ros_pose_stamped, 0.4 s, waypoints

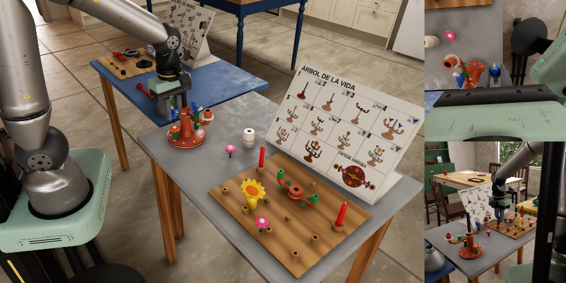R 354 165 1009, 1 0 -100, -85 -53 0, 21. Base. Camera 372 -649 1514, 9 79 -60, 99 -12 -1
pose: {position: {x: 0.3545, y: 0.1648, z: 1.0090}, orientation: {x: 0.874, y: -0.485, z: 0.003, w: 0.000}}
gripper: {position: 0.0212}
base: {forward: 0.0000, left: 0.0000, turn_left: 0.000}

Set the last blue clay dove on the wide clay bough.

pose: {position: {x: 0.3384, y: 0.3095, z: 1.0149}, orientation: {x: 0.877, y: -0.481, z: 0.003, w: 0.000}}
gripper: {position: 0.0162}
base: {forward: -0.0001, left: 0.0001, turn_left: 0.000}
